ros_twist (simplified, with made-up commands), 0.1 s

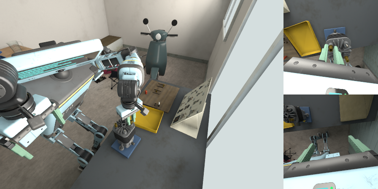R 336 -272 1125, 0 0 -100, 0 -100 0, 110. L 504 -26 959, 0 0 -100, -54 -84 0, 18. Base. Camera 677 -371 1484, -24 70 -67, 95 33 0

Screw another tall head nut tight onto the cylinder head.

right_twist: {linear: {x: 0.000, y: 0.000, z: 0.000}, angular: {x: 0.00, y: 0.00, z: 0.00}}
right_gripper: {position: 0.110}
left_twist: {linear: {x: 0.000, y: 0.001, z: 0.000}, angular: {x: -0.06, y: 0.04, z: 2.01}}
left_gripper: {position: 0.018}
cmd_vel: {linear: {x: 0.000, y: 0.000}, angular: {z: 0.00}}
